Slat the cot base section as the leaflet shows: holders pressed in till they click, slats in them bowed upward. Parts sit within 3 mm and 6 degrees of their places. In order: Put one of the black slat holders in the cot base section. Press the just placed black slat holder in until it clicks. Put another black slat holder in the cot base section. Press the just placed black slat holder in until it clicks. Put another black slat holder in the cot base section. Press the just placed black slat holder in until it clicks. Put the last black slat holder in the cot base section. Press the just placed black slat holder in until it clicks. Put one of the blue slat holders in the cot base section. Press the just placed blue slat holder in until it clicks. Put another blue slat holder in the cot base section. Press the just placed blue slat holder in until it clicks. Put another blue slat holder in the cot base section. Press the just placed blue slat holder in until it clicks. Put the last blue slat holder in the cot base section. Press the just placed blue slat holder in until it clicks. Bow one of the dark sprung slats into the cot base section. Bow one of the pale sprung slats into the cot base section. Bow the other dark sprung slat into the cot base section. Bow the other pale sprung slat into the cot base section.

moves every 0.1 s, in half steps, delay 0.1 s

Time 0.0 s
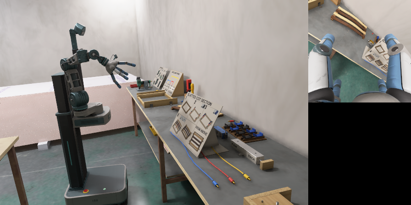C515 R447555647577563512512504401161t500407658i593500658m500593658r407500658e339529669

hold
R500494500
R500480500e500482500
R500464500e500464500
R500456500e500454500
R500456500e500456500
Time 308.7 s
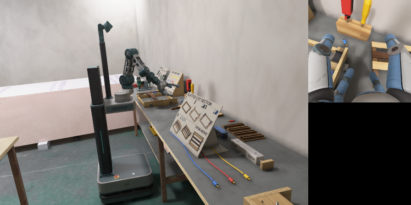C515 R534618771572566522491540409127t500407657i593500658m500552657r465500658e447521773

R567500410500558498500
R569498410500556498500
R569496410499556496500
R567498410499558496500e557522510
R567498410498558498500e563530510
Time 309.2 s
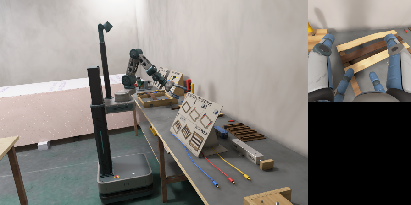C515 R552619746575564484448542425127t500407657i593500658m500552657r465500658e458523773

R567498410498558498500
R565498408497558497500
R565500410497558497500
R564510414498556498500
R558524422498550498500
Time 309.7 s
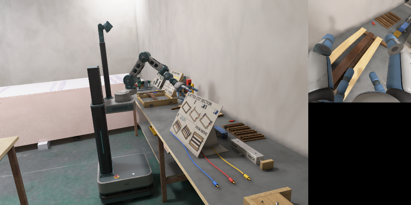C515 R568618720558563448419543461127t500407657i593500658m500552657r465500658e479532773

R538540449497532497500
R516548481497514497500
R502540498
R501528504500500500500
R500514502
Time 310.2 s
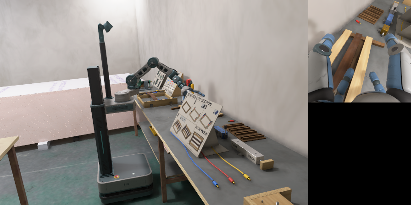C515 R576627708544561435412544482127t500407657i593500658m500552657r465500658e495545771

hold
hold
hold
R500518500
R500534502
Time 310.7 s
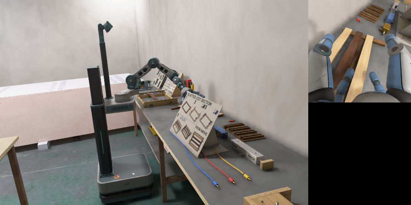C515 R576629708545562435412544482127t500407657i593500658m500552657r465500658e496546771

R502538502
R502532502
R500524500
R500516500
R500510500
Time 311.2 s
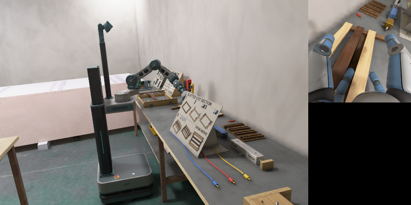C515 R576638709544562435412544482127t500407657i593500658m500552657r465500658e499550770

R500508500
Rr500500499
hold
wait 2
Rm500489501r508500501
hold
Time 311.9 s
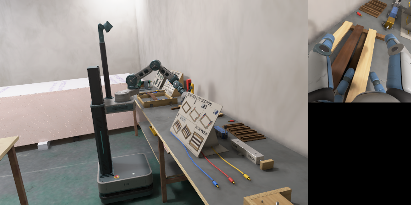C515 R576639709544562435412544482126t500407657i593500658m500552657r466500657e500551770

Rm500491500r508500501
Rm500491499r509500500
Rm500487498r511500498
Rm500483497r512500496
Rm500481495r512500494
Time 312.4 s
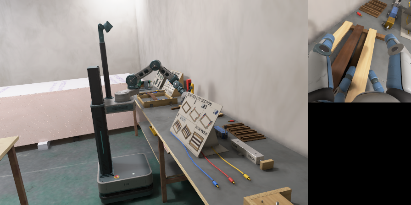C515 R576639709544562435412544482120t500407657i593500658m500545658r473500659e500551770

Rm500481495r509500495
Rr507500496
hold
hold
R500480500
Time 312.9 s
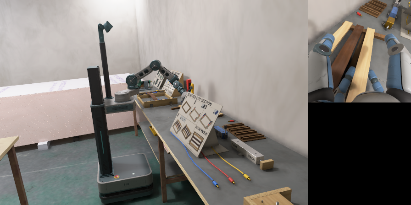C515 R576639709544562435412544482118t500407657i593500658m500544658r472500658e500551770

R500456500
R500432500
R498418502500498502500
R485420511500486502500
R471432522500472500500
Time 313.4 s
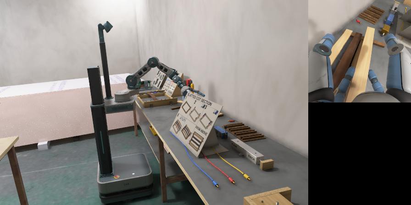C515 R576624709545562436412544480118t500407657i593500658m500543658r471500658e495544771

R454458533500458500500
R442484541500448502500
R436500548502444502500e407454486
R433502553502442500500
R432500557502440500500
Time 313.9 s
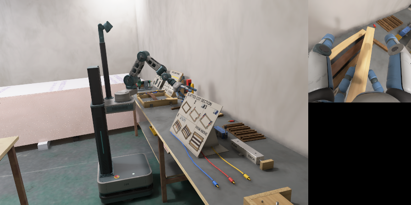C515 R563617720567562460428543446118t500407657i593500658m500543658r471500658e473529769

R432500559502442502500
R432500561503442503500
R428502566503440503500
R428500568502440500500
R427500570502440500500
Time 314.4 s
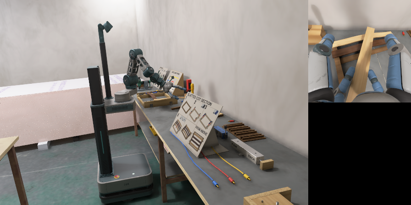C515 R544617737577564498464542417118t500407657i593500658m500543658r471500658e457523764

R427500574502440500500e468508477
R424500576502440500500e476506478
R421500581502440502500e483502484
R423502582502440502500
R420502587502440502500
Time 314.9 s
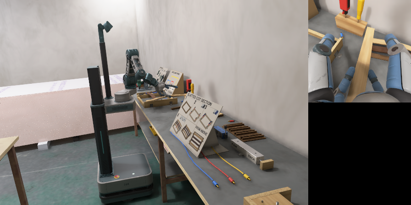C515 R524617758567564537511541410117t500407657i593500658m500543658r471500658e449523760

R417502589502440502500
R418502593500440502500
R418500595500440502500
R416500596502440502500
R415500598501440504500
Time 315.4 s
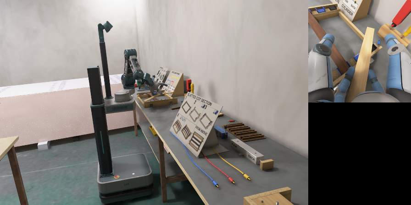C515 R502617783539565565555540427117t500407657i593500658m500543658r471500658e445523762

R417502601499440504500
R416502603500442502500e483502533
R416500605500444502500e481504533
R416500605500446502500e486502536
R420500603500446500500e492500539
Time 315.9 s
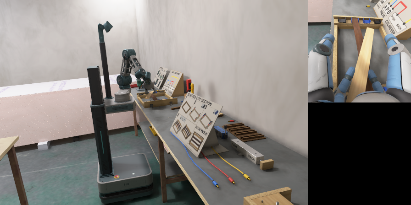C515 R479617810501566575583541463117t500407657i593500658m500543658r471500658e441522770

R423502600500448500500
R435510584500458500500
R452520563500470500500
R474522537500482500500
R488520516
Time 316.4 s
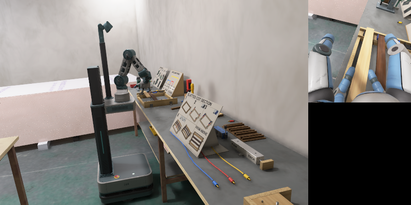C515 R461620831473566570591541496117t500407657i593500658m500543658r471500658e441523779

R497512503502498500500
hold
R502500498
hold
hold
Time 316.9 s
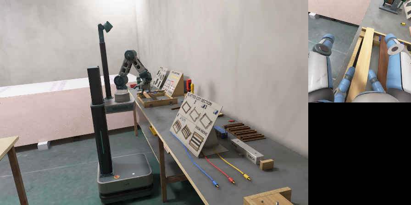C515 R460623832472566570591541498117t500407657i593500658m500543658r471500658e443525780

R502504500497504503500
R504506501496508507500
R504510501496506507500
R502514498
R500518498
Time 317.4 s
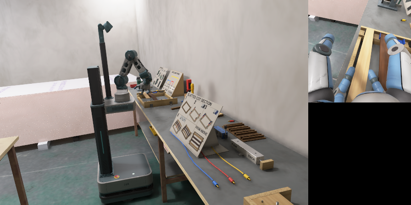C515 R461624832472566570589545494117t500407657i593500658m500543658r471500658e445525780

R500518498
R500516500
R500514502
R499508506
R498502508
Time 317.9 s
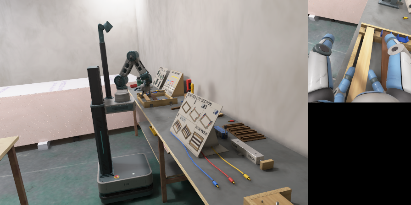C515 R461629833471566570589545494117t500407657i593500658m500543658r471500658e448527779

R499502506502500500500
R500504500504500501500
R500506498506500501500
R500508498
R501510496504500501500
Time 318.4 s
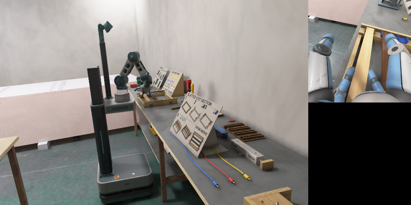C515 R461630833471564571589546495117t500407657i593500658m500543658r471500658e450528779

R501508496
R501504496
hold
R500502498500500500500
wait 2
Rm500514500r492500500
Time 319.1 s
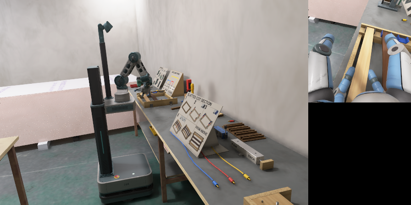C515 R461631833471562572589546496117t500407657i593500658m500543658r471500658e453530777

Rr489500500
Rm500514500
Rm500506499
R500500500m500499500r501500500
Rm500494499r504500500
Rm500491499r505500500
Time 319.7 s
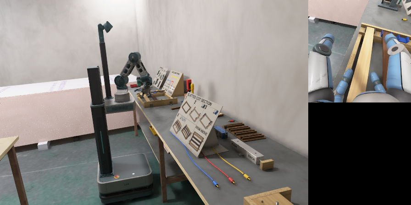C515 R461631833471563572589546496130t500407657i593500658m500556658r461500658e453530777

Rm500496500
Rr501500499
Rm500502500
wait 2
R500480500
R502458498500502500500
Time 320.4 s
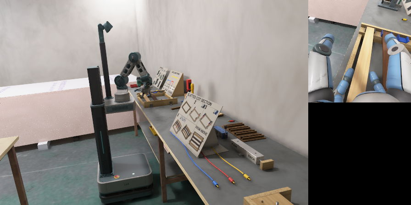C515 R461631833471563572589546496126t500407657i593500658m500551657r465500657e453530777

R517440485500512500500
R536438467500524500500
R561458446502540500500
R578484431502552500500
R586496425502558500500e491500465
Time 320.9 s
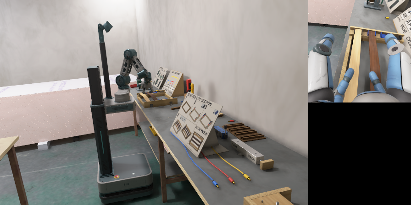C515 R471618825488563577586546477126t500407657i593500658m500551657r465500657e443523776

R586500423500560500500
R586500423500560498500
R588502423500560498500
R588500423498558500500
R586500423498558500500e498500489
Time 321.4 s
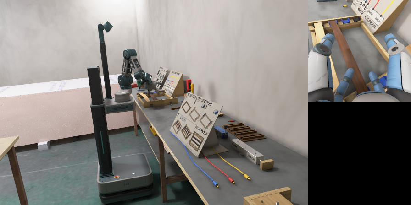C515 R495618804529562573562546436126t500407657i593500658m500551657r465500657e443523769

R589500421498558498500e498504491
R589500421498560498500e503502497
R591500421498560498500
R591498421498560498500
R591500421498560498500
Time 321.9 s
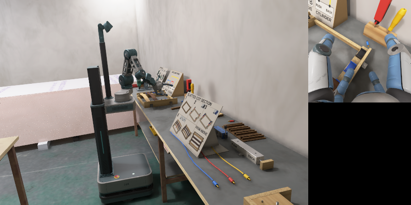C515 R519618783562563548521545413126t500407657i593500658m500551657r465500657e444523767

R591500421498560498500
R591498419498560498500
R589498419498560500500
R589498419498560500500
R591498419497560497500
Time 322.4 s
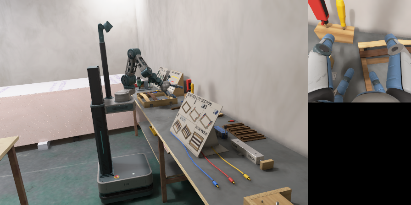C515 R543619761577563509474545415126t500407657i593500658m500551657r465500657e453522770

R592498418497560497500e555516522
R591496419496560499500e564528524
R591496419496560499500e577534521
R591496419497560497500e588544517
R592498418498560500500
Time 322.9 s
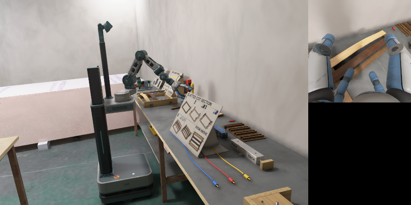C515 R567618737571562468434544439126t500407657i593500658m500551657r465500657e469527774

R589500419498560500500
R587510421496558499500
R580524425496554499500
R553538454498536500500
R522548484
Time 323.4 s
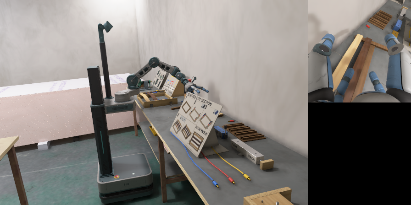C515 R588621715546562437413544478126t500407657i593500658m500551657r465500657e497544774

R504540501498502498500
R502528502
R502516500
hold
R498500502
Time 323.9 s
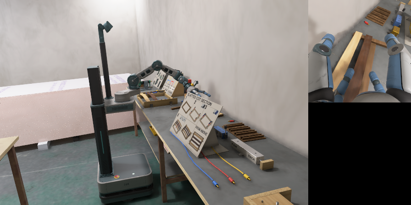C515 R589629714545561435412544481126t500407657i593500658m500551657r465500657e504552773

hold
hold
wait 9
R503518503500502500500
R507534504
R507538504
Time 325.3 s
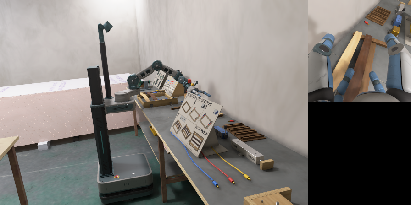C515 R589630715545562435412544481126t500407657i593500658m500551657r465500657e504553773

R504532501
R500524500
R500518500
R502510500
R500508500r500500501
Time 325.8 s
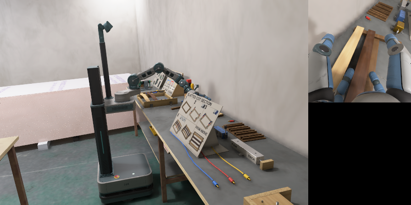C515 R590638715545561435412544482126t500407657i593500658m500551657r465500657e507558773

R500504500
hold
hold
Rm500490500r508500500
Rr511500499
Rr511500499
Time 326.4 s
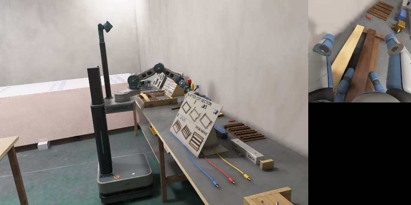C515 R590639715545562435412544481124t500407657i593500658m500550657r467500658e507559773

Rm500492500r511500498
Rm500488499r512500497
Rm500484498r512500496
Rm500482496r510500495
Rm500481496r506500496
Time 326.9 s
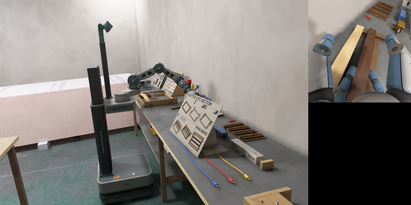C515 R590639715545561435412544481120t500407657i593500658m500546659r475500658e507559773

Rr503500497
hold
hold
R500478500
R500454500
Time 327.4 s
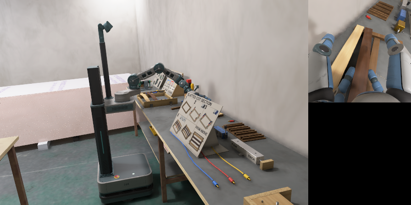C515 R590639715545561435412544482117t500407657i593500658m500543659r470500658e507559773

R500428500
R493416503500498502500
R470418518500486502500
R439434538500472502500
R410460558500458500500
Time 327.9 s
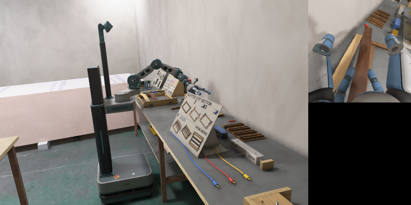C515 R588622717547562437413544478117t500407657i593500658m500542659r470500658e500547774

R391486570502448502500
R385500577502442502500
R386502582502440502500
R390504583502440502500e391454493
R396504582502440502500e404468489
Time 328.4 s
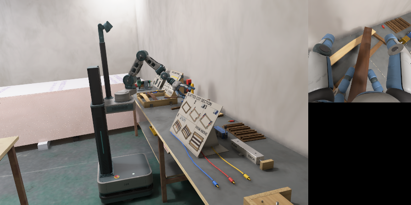C515 R562617735570562464432543441117t500407657i593500658m500542659r470500658e468526775

R402502583502438502500e419478487
R410500587502438502500e429488487
R416498586502438502500e439498487
R418500587502438502500e452502484
R424500588500438502500
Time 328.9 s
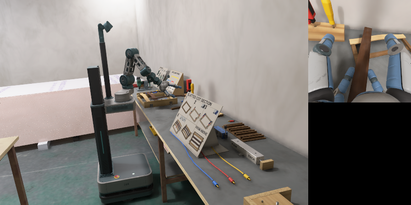C515 R536617759577563505472541414117t500407657i593500658m500542659r469500658e446521773

R429500589500438502500
R433502590502438502500
R440502589502438502500
R446502589502438502500
R449502591500436502500
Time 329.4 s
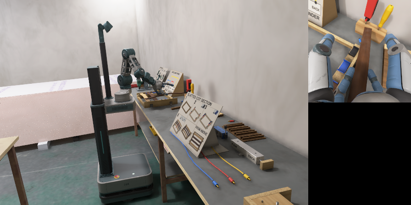C515 R517617783563564544520541411117t500407657i593500658m500542659r469500658e439521771

R455502593500436500500
R462500592500438500500
R467500593500438502500
R473502595500438502500
R480502594500438502500
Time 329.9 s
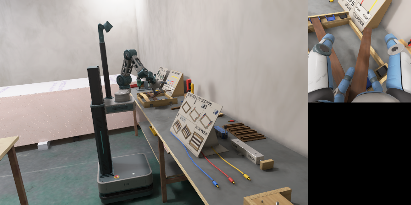C515 R505617808530565570565540435117t500407657i593500658m500542659r469500658e445524771

R486500595500440500500
R489500596500440500500e565532530
R494502595500442500500e572540536
R499510582500450498500
R503520562500464498500
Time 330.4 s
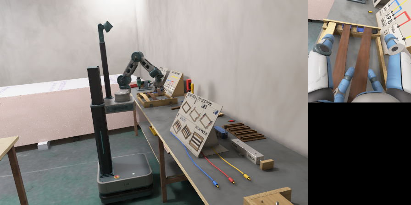C515 R500618833489566574589540478117t500407657i593500658m500542659r469500658e461531778

R503524535502480498500
R501520515502492500500
R502512502
R502504500500500500500
R500500500
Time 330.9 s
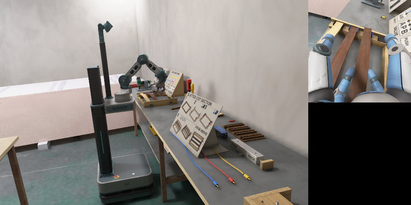C515 R500623842475566571592540496117t500407657i593500658m500542659r469500658e471537783

hold
hold
R500502498499506504500
R502504498498512510500
R502510498
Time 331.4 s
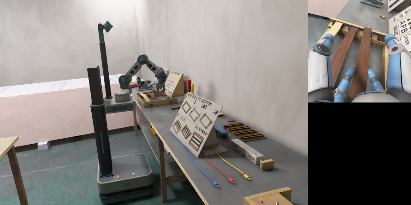C515 R500623842475565572591542493117t500407657i593500658m500542659r469500658e471537783

R502514498497504503500
R500518498
R500518500500500500500
R500516500
R500514500
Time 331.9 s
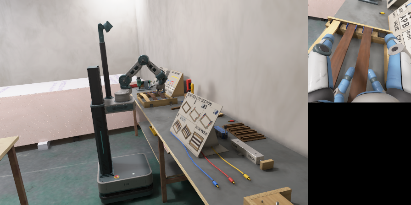C515 R500627842476565572589544490117t500407657i593500658m500542659r469500658e473538783

R499508504
R498502508
R499502506502500500500
R500504502504500501500
R500506498504500501500
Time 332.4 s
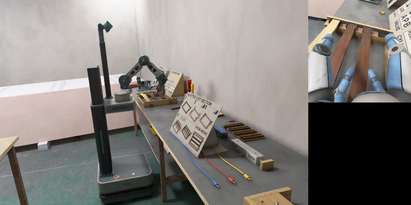C515 R500629843476565572589544490116t500407657i593500658m500542659r469500658e474539783

R499508496504500501500
R501510496504500501500
R501508496
R500504498502500500500
hold
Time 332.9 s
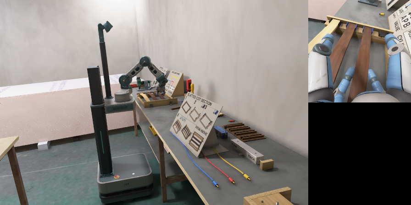C515 R500631842475562574589545492116t500407657i593500658m500542659r470500658e476541782

hold
Rt500509501m500514500r492500500
Rt500520504r489500500
Rt500521504m500515500
Rt500521501m500506499r496500500
R500500500t500516499m500499499r502500500
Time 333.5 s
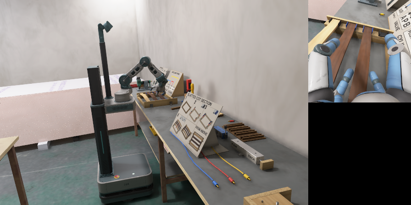C515 R500631842475562574589545492111t500424661i593500658m500554659r461500658e476542782

Rt500514498m500496499r505500500
Rt500512497m500496499
hold
hold
hold
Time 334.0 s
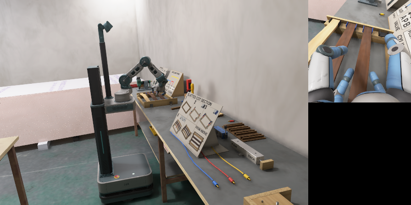C515 R500631842475562574589545492086t500447658i593500658m500552658r465500658e476542782

hold
R500478500
R503456497500502500500
R514442483500512500500
R530440464500526500500e458466479
R549458443500542500500
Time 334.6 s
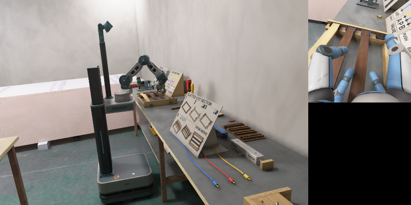C515 R501624841478562575588545489085t500449658i593500658m500552657r465500658e473537781

R560482431500554500500
R570498423500558500500
R570500421500558498500
R570500421500560498500
R570500423500560500500
